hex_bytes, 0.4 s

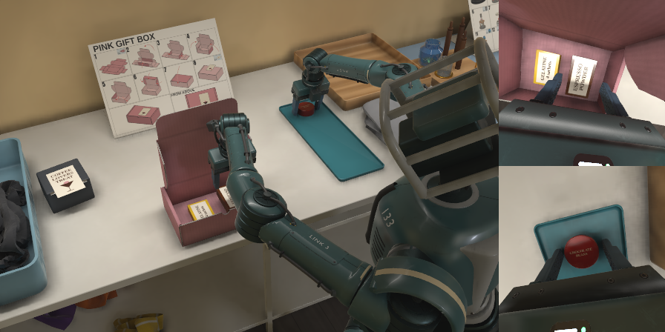R 142 1024 1545, -11 97 23, 92 2 38, 73. L -90 936 1094, -10 97 24, 92 0 39, 70. Base. Camera 1823, -3 63 77, 100 4 0

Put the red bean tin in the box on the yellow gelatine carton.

804804805800800800BBE59D7DB7768008008005D7800800800
